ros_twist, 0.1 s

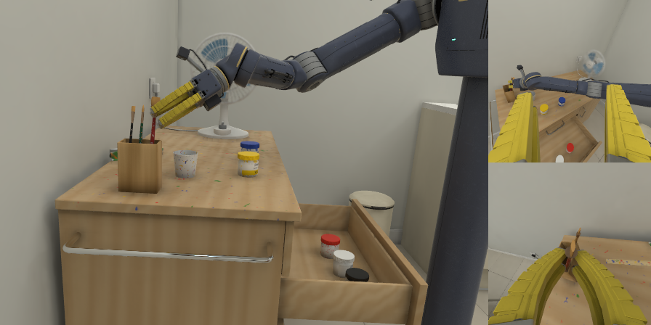R 918 -145 937, 85 2 -52, -19 -92 -33, 11. L 463 5 1248, 40 -88 -25, -84 -46 29, 110. Camera 1117 727 1060, -42 -87 -24, -90 42 5

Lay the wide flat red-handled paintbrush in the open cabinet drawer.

right_twist: {linear: {x: -0.019, y: -0.033, z: 0.126}, angular: {x: 0.00, y: 0.00, z: 0.00}}
right_gripper: {position: 0.009}
left_twist: {linear: {x: 0.000, y: 0.000, z: 0.000}, angular: {x: 0.00, y: 0.00, z: 0.00}}
left_gripper: {position: 0.110}
